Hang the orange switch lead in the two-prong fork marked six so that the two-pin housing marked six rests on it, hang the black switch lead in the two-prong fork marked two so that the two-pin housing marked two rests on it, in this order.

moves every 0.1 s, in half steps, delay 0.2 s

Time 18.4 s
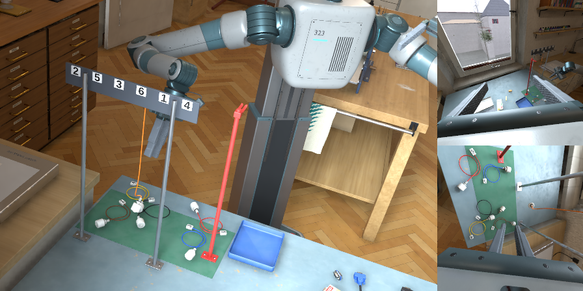C532 R482730587475588460453453426026e463688688 L656621585431536437430489570128e749667624

R513582533525466526500
R514578532525466526500
R514574532527466524500
R514570532527466524500
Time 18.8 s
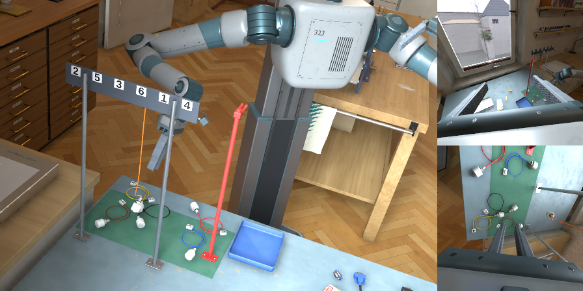C532 R484745591469589467474458413026e461686687 L656621585431536437430489570128e749667624

R514564532528466523500
R514560532528466523500
R514556532528466523500e482478422
R513552530529466521500e486482420
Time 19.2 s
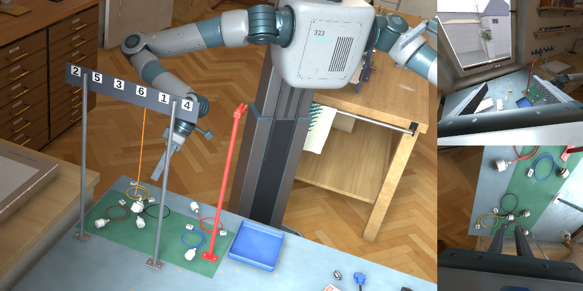C532 R487756596463589473496470405026e459683680 L656621585431536437430489570128e749667624

R513548530529466521500e492492425
R511540529528470517500
R510534528526474516500
R508524521519480512500
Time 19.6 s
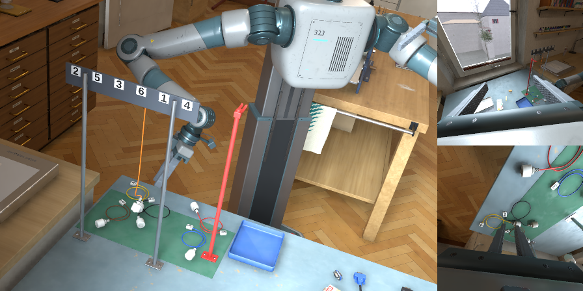C532 R489765601456588480517486402026e456681668 L656621584431536437430489570128e749667624

R507516517513486509500
R505508510509492505500
hold
hold
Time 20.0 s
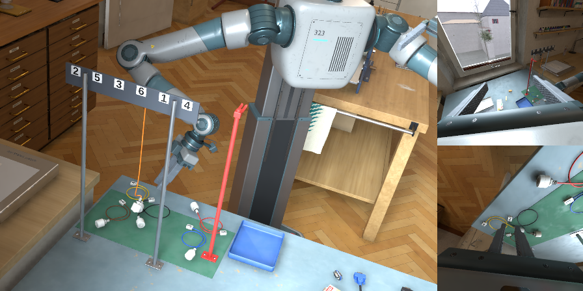C532 R490769604452587484529498404026e457683663 L656621585431536437430489570128e749667624

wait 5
R500498500
hold
hold
R497508500
